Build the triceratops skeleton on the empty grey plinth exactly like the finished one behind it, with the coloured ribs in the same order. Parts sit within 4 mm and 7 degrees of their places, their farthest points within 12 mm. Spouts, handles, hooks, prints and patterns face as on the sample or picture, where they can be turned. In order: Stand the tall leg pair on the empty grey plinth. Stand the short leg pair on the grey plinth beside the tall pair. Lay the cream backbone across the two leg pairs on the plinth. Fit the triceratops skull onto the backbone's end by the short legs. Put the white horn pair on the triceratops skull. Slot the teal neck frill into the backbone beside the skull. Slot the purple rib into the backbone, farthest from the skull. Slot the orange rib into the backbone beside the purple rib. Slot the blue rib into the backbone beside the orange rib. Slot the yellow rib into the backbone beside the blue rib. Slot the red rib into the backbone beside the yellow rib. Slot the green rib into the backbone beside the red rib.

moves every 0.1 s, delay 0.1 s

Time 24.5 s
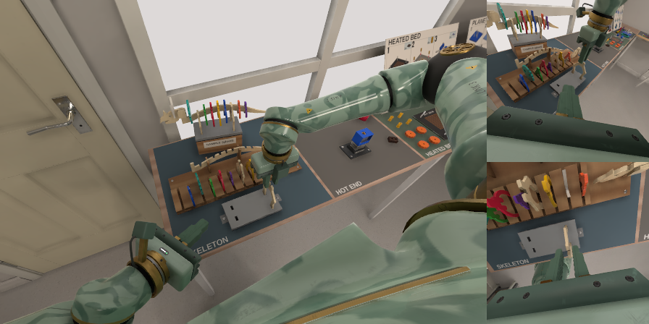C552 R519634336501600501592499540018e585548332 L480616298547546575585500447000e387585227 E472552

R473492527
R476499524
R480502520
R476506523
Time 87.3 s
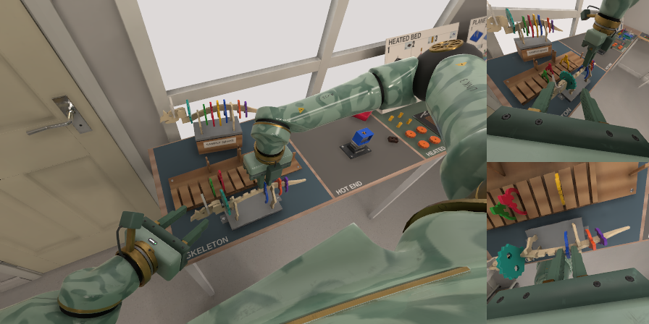C552 R516634333501600501592499540014e582549333 L475615301547545576585501447050e384580227 E472552

R500492500
R499486502
R495485515
R491488528500500500510
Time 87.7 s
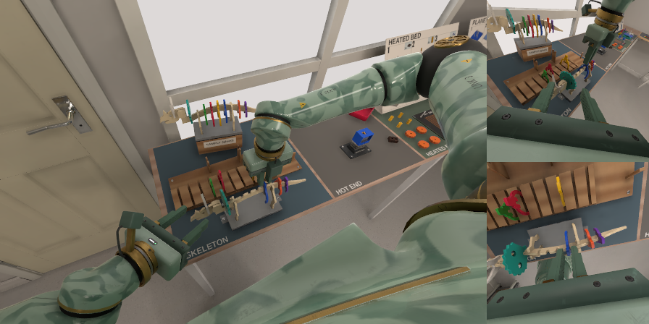C552 R515630334501600501592499540014e582547333 L474615301547545576585501447050e384580227 E472552

R489495532
R490501529
R492504525
R492505524
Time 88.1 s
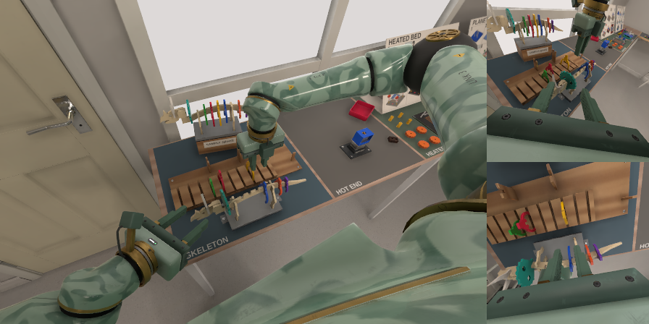C552 R511629347501600500592499540024e578546335 L475615301547545576585501447050e384580227 E472552

R490510529
R489515533
R492517524
R496515511
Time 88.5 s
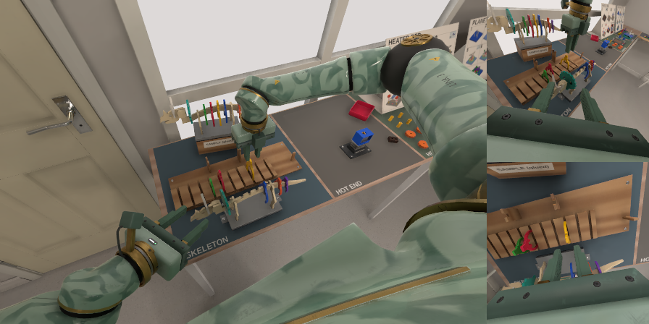C552 R508634359502600500592499540024e571548337 L475615301547545576585501447050e384580227 E472552

R499509502
R500503500
hold
hold
R501506500
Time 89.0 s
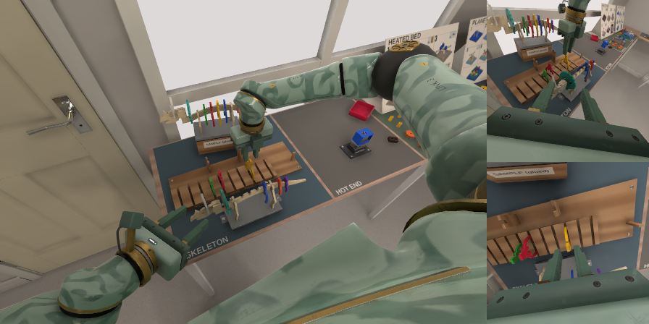C552 R507637360501600501592498540024e568551337 L475615301547545576585501447050e384580227 E472552

R501511500
R501515499
R500513500
R500509500
